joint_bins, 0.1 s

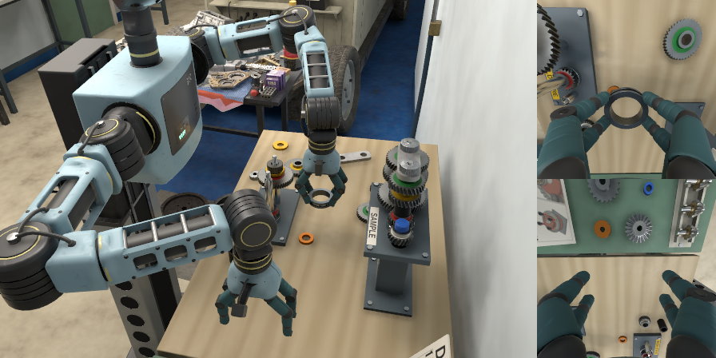R joints 100 94 -98 123 -90 92 32, 362 -390 165, 0 0 -100, -100 5 0, 94, tips 19 -56 131, 19 55 131, -19 55 132, -19 -55 131. L joints 102 14 -108 96 -80 74 75, 432 -6 130, 1 -1 -100, 100 -5 1, 39, tips 19 27 130, 19 -28 131, -19 -29 131, -19 28 131. Torso joints 730. Base. Camera 506 -870 828, -18 78 -60, 98 19 -5

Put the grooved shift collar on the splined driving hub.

128 128 128 128 128 128 128 215 128 128 128 128 128 128 128 128 128 128 128 128 135 140 131 147 131 131 135 55 128 128 128 128 128 128 128 128 128 128 128 128 128 128 128 128
